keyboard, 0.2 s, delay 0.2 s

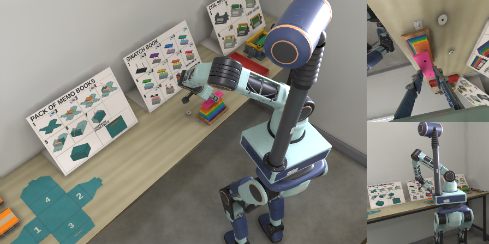R 129 1178 1173, 43 79 45, -73 0 69, 33. Base. Camera 1292, -1 76 65, 100 1 0

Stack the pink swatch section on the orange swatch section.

> a1 f3 x11
